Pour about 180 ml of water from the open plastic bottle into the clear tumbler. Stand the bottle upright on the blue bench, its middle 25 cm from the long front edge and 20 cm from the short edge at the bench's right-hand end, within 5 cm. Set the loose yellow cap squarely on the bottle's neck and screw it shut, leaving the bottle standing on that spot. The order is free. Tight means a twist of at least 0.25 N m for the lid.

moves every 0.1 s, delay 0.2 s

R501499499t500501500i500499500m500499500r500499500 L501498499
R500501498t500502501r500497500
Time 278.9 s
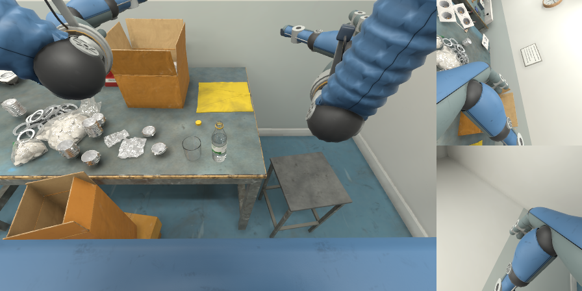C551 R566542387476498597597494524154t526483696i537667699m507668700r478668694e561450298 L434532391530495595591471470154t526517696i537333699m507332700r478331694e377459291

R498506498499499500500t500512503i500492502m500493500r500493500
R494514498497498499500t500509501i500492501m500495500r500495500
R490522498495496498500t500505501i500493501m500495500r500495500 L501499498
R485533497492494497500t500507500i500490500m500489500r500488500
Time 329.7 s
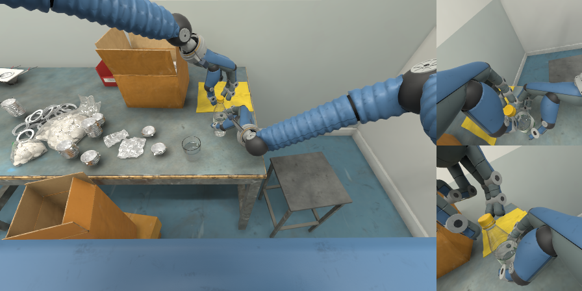C551 R502653419432555548557499582053t528535698i538612699m507614699r478607694e609553334 L501619418501600499431500428040t526458698i542392700m511392700r482435606e407498332

L499497499501473502500e594452477
L498496499501473502500e594465476
L499496499501473503500e587478477
L499496499501471503500e577489478
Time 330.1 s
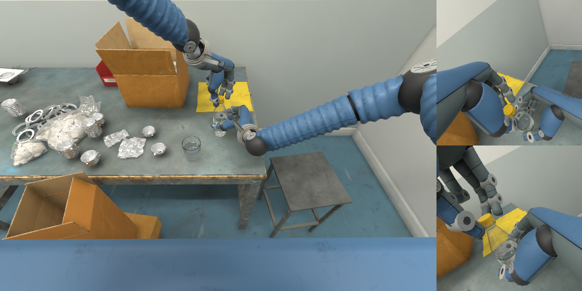C551 R501653420432555548557499582053t528535698i538612699m507614699r478607694e609553334 L501619418502600499455500411040t526458698i542392700m511392700r482435606e434479324

L499497499501466503500e572498479
L499498499502462502500e565506482
R500502498 L500498499502458502500
L501498499501456502500e532520501
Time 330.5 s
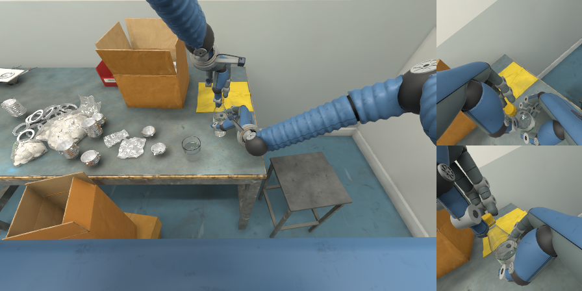C551 R501653420432555548557499582053t528535698i538612699m507614699r478607694e609553334 L501619418501600499484499401040t526458698i542392700m511392700r482435606e453475317

L500498499501458502500t500494500i500506500m500505500e512525512
L500499499500471502500e497523517
L499499499500484501500t500494500i500506500m500505500e492518516
Lt500495500i500506500m500505500
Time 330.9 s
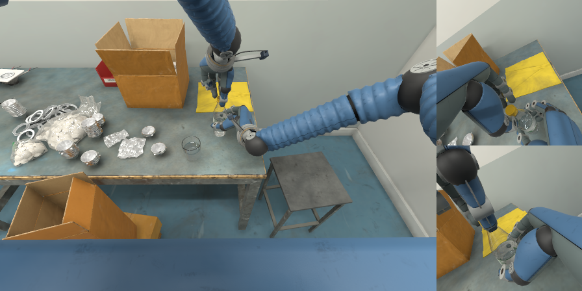C551 R501653420432555548557499582053t528535698i538612699m507614699r478607694e608553334 L501618418500600500535500406032t526454698i542397700m511396700r482435606e467478314

L499498498500499500500t500495500i500506500m500505500
Lt500499500i499501500m500505500
Rt498530492 Li499500499m500505500
Lt500495499i499505499m500501500
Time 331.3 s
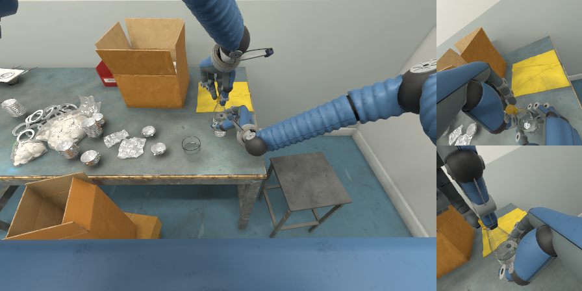C551 R501653419432555548557499582053t528535698i538612699m507614699r478607694e608553334 L501619418499600500540500408024t526450699i543401701m511401700r482435606e466480316

Lt501484496i499510498m500504498r500500497
L499499499500506500500t502477494i498513497m500507496r500500495e484507511
L498500498500514500500t502478493m500509496r500500495e467506517
L498500499500528500500i498513496r500500495e451502519
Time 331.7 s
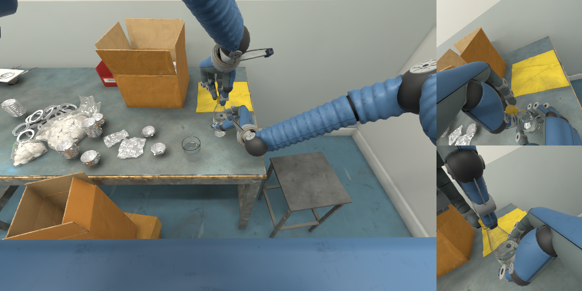C551 R501653420432555548557498582052t528535698i538612699m507614699r478607694e608554334 L501619418499600500538500408020t526449698i542402700m511403699r482435603e465479316

L497500499500542499500t502477493i498515496m499510496r500500495
L498499498500547499500t502474492i498516495m499511495r500499496
L498499497499543499500t503471490i497517494m499513494r500499496e438508519
L498499497499537499500r500499496
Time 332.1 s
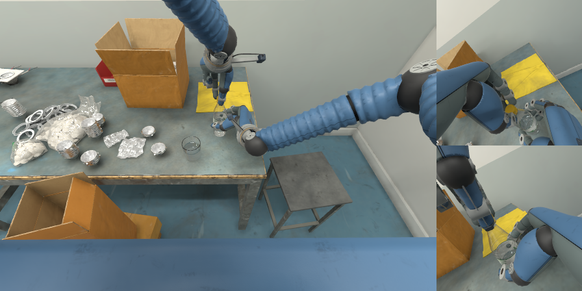C551 R501653420432555548557499582052t528535698i538612699m507614699r478607694e608553334 L501619419498600500508501400019t526448698i543402701m511403699r482435597e455478319

L498499498499533499500m500512495r500499496
L498499498500531498500r500499497
R500502499 L498499499500529498500r500498498
L498499499500528498500
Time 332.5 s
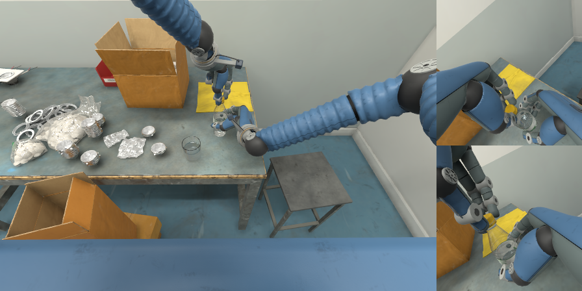C551 R501653419432555548557498582052t528535698i538612699m507614699r478607694e609553334 L501619418498600500466499406019t526448698i543402700m511404699r482433592e437479323

L498499499500527498500
L497499499500527498500
L497499499500528498500
L497499499499529498500
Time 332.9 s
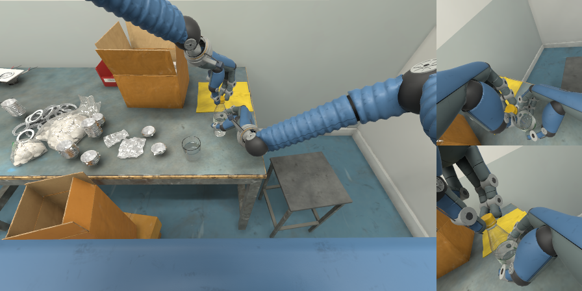C551 R502653419432555548557498582052t528535698i538612699m507614699r478607694e609553334 L501619418498600500438499421019t527448698i543402700m511404699r482432591e416490330

L497498499499529498500
L497499499499530498500
L498499499499530498500t498471491i497519494r500499499e491568510
L499499498499530498500
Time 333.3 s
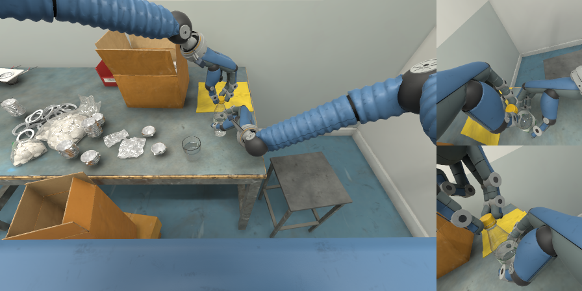C551 R502653419432555549557498582052t528535698i538612699m507614699r478607694e609553334 L501619418498600501417498444019t530448698i543401700m511406698r482432591e400510334

L499499498499530498500
Rt498530493r501498499 L499499498499526499500t495472490m500509496
hold
L500499498500509500500
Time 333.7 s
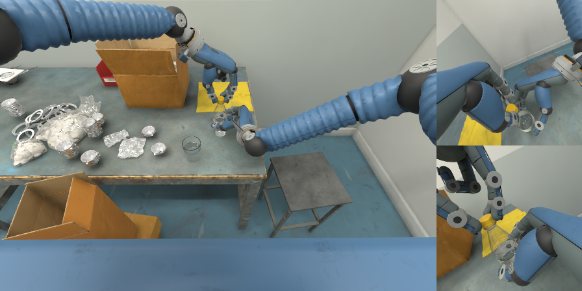C551 R502653419433556549558498582052t529535698i538611699m507614699r478607694e609553334 L501619419499600500403499474018t532447698i543400701m511406698r482431590e397527336

Lt493472490m500508496
hold
hold
Lt492472490m500508497
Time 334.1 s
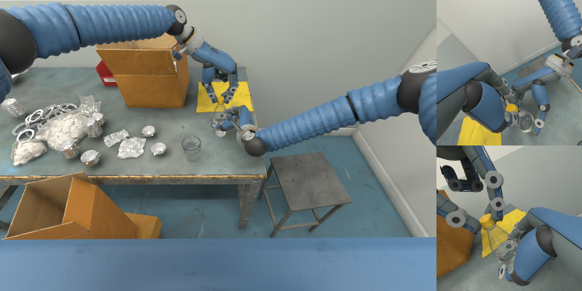C551 R502653419433556549558498582051t529535698i538610699m507614699r478607693e608553334 L501619418500600500401500484018t532447698i543400701m511406698r482431590e400532337

hold
Lt491472490
hold
hold
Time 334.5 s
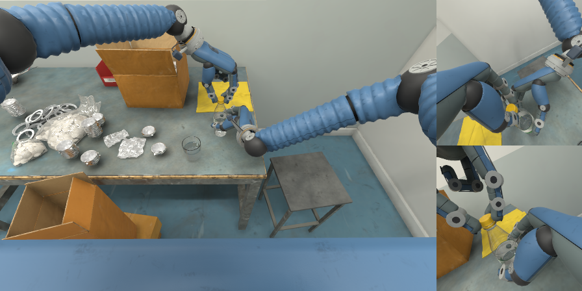C551 R502653419433556549558498582051t529535698i538610699m507614699r478607693e608554334 L501619419500600500401500484018t532447698i543400701m511406699r482431590e400532337

L499499498500500500500t495477493i497517495m500507497
L499499498500498500500t496490497i499507498m500503499
Lt500501500i500499500m500499500
Lt500502500i500498500m500498500
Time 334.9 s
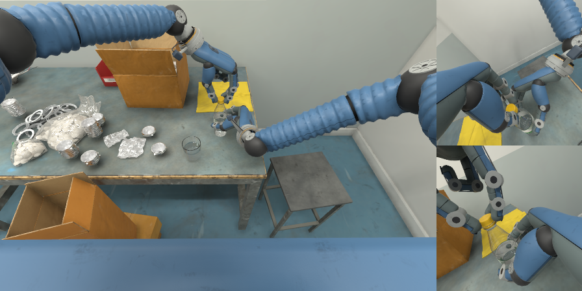C551 R502653419433555549558498582051t529535698i538610699m507614699r478607693e608554334 L501619419500600500401500483019t532447698i543400701m511406699r482431590e399531337

Lt499503500i500497500m500497500
Rt498523495i499489498m500495499 L500498499t499504500i500497500m500496500
R500501499t499508499i500496500m500498500r500499500 L500493499t498509500i499492499m500488501r500503506
R500499499t500499500i500501500m500501500r500501500 L500487498t497512500i499488499m500483501r500504510
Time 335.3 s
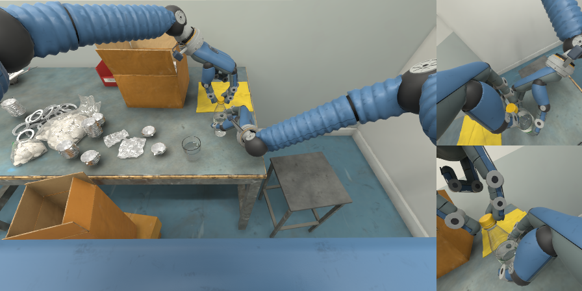C551 R502653419432555548557498582051t529535698i538610699m507614699r478607693e609553334 L501619419500600500402500482025t532450698i543396701m511403699r482431590e399531337

Rt500498500i500501500m500502500r500502500 L499477498500501500500t496510500i499492499m501482500r500504511
Rt499497500i500502500m500503500r500504500 L496468498500502501500i499498500m500493500r500501509
Rt499497500i500503500m500504500r500504500 L487460496i499502500m500501500r500500506e500489499
Rt498489500i499513500m500511500r500516500 L476456495500502500500t499500500e490487496
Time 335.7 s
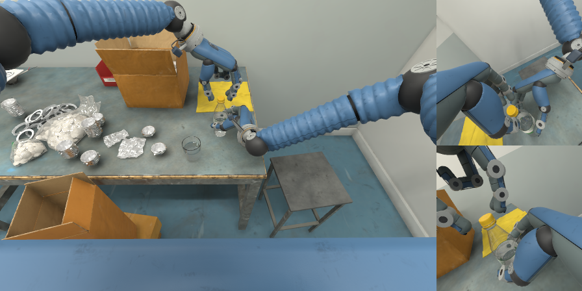C551 R502653419432555548557498582057t530532698i538613700m507617700r478609693e609553334 L501615418500600500402500483052t528462698i542385700m511384699r482435601e399529337

Rt498483500i499523500m500518500r500518501 L463458493r500500502e478489492
Rt498479500i499528500m500521500r500526501 L454464492500501500500e472492490
R502496497i500516500r500520500 L454470492
R506493494i500505500 L460476493
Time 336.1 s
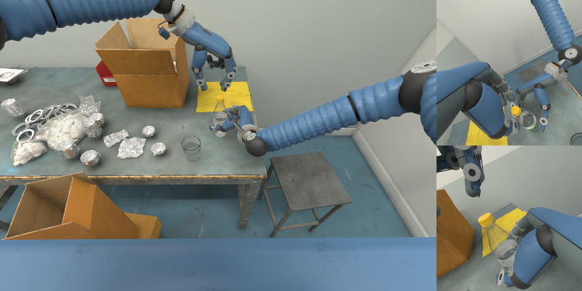C551 R502653419432555548557498582097t527514698i537638700m507636700r478632694e609553334 L491601417500600501401500485050t527463698i541387700m511387699r482435606e390522333

R514488489 L469482494
R521483485 L479487495
R528477481 L488492496
R533472477e537482485
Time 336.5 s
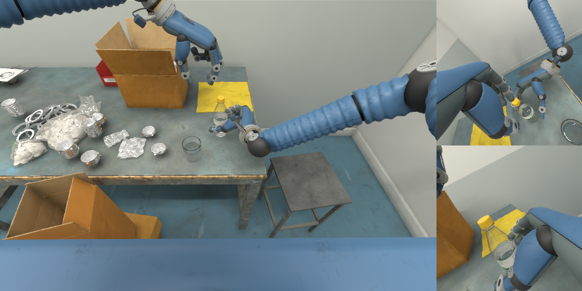C551 R506651416432556548557498582111t527506698i537643700m507643700r478644694e613551332 L480595415500600501401500485050t527463698i541387700m511387699r482435606e382519330

R537469474e542481481
R538469473
R534472475
R529475479
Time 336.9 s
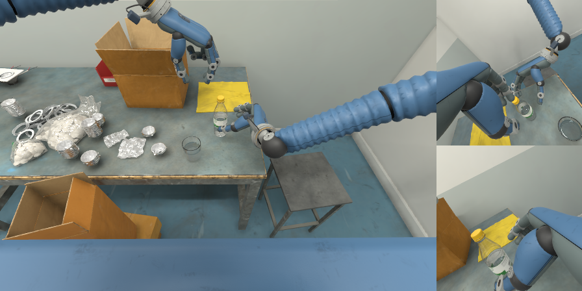C551 R516642409433556549557498582111t527506698i537643700m507643700r478644694e626544327 L479593415500600500401500485050t527463698i541387700m511387699r482435606e381519329

R521481484
R515486488 L499499499
R508492493
R504495496
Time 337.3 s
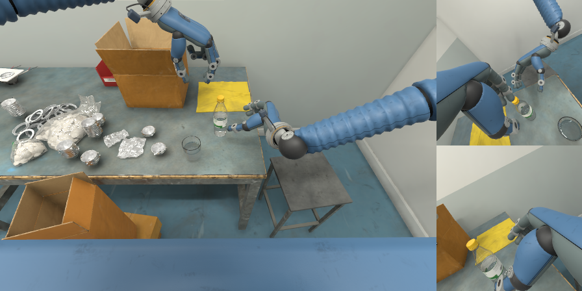C551 R524636404432556548557498582111t527506698i537643700m507643700r478644694e634540322 L479593415499600500401499485050t527463698i541387700m511387699r482435606e381519330

hold
hold
hold
hold
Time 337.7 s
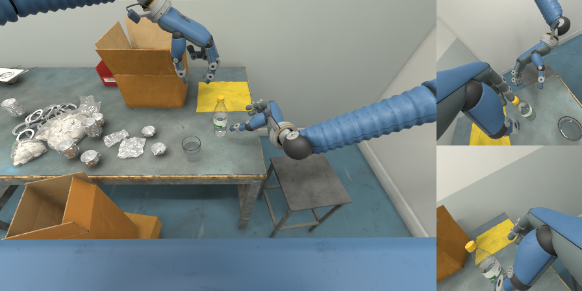C551 R526634402432555548557498582111t527506698i537643700m507643700r478644694e636538320 L479593415499600500401499485050t527463698i541387700m511387699r482435606e382519330

R499498499
R498498499
R497497499
hold
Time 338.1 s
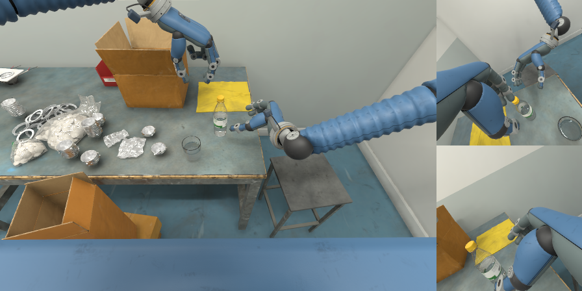C551 R526634402432555548557498582111t527506698i537643700m507643700r478644694e637538320 L479593415499600500401499485050t527463698i541387700m511387699r482435606e381519330

hold
hold
hold
R500499499
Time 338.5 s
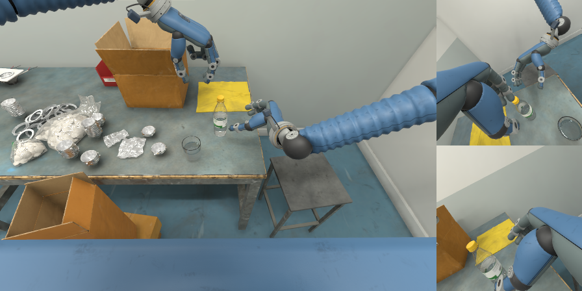C551 R525634402432555548557498582111t527506698i537643700m507643700r478644694e636538321 L479593415499600500401499485050t527463698i541387700m511387699r482435606e381519330

hold
hold
hold
hold
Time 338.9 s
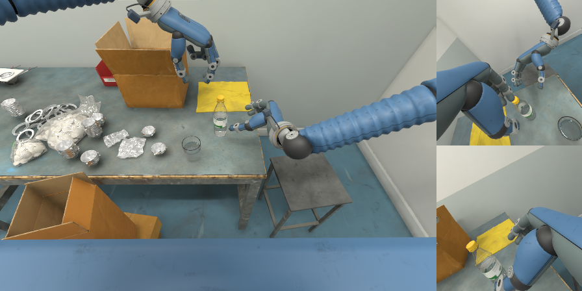C551 R525634402432555548557498582111t527506698i537643700m507643700r478644694e636538321 L479593415499600500401499485050t527463698i541387700m511387699r482435606e381519330

hold
hold
hold
hold
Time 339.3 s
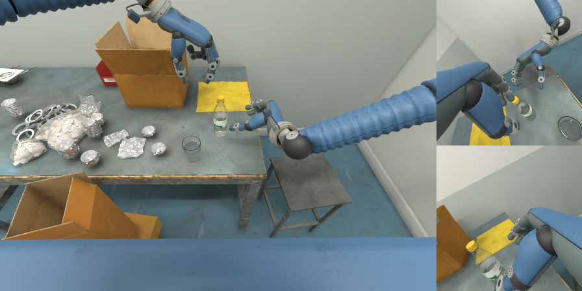C551 R525634403432555548557498582111t527506698i537643700m507643700r478644694e636538321 L479593415499600500401499485050t527463698i541387700m511387699r482435606e381519330

hold
hold
hold
hold
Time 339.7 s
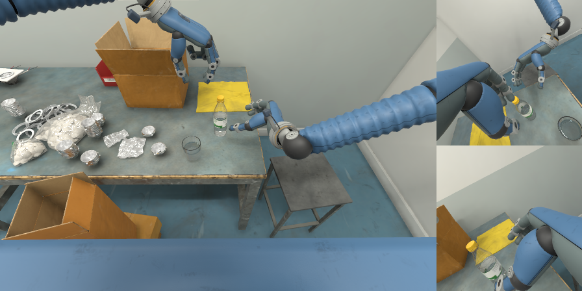C551 R525634402432555548557498582111t527506698i537643700m507643700r478644694e636538321 L479593415499600500401499485050t527463698i541387700m511387699r482435606e381519330

done
